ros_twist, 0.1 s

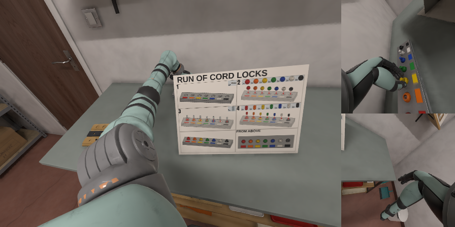R 429 -185 278, -1 0 -100, 100 0 -1, 81, tips 13 -10 103, 18 89 104, 3 90 105. L 475 672 45, 0 -1 -100, -96 29 -1, 13, tips 12 -27 105, 20 -52 106, 5 -52 105. Base. Head 62 39. Camera 107 77 517, 26 68 -68, 88 -46 -13

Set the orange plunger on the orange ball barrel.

right_twist: {linear: {x: 0.000, y: 0.000, z: 0.000}, angular: {x: 0.00, y: 0.00, z: 0.00}}
right_gripper: {position: 0.081}
right_thumb: {thumb_x: 0.000, thumb_y: 0.000, thumb_z: 0.000}
right_index: {index_x: 0.000, index_y: 0.000, index_z: 0.000}
right_middle: {middle_x: 0.000, middle_y: 0.000, middle_z: 0.000}
left_twist: {linear: {x: -0.004, y: 0.014, z: 0.050}, angular: {x: 0.00, y: 0.00, z: 0.00}}
left_gripper: {position: 0.013}
left_thumb: {thumb_x: 0.000, thumb_y: 0.000, thumb_z: 0.000}
left_index: {index_x: 0.000, index_y: 0.000, index_z: 0.000}
left_middle: {middle_x: 0.000, middle_y: 0.000, middle_z: 0.000}
cmd_vel: {linear: {x: 0.000, y: 0.000}, angular: {z: 0.00}}
head: {pan: 0.00, tilt: 0.00}
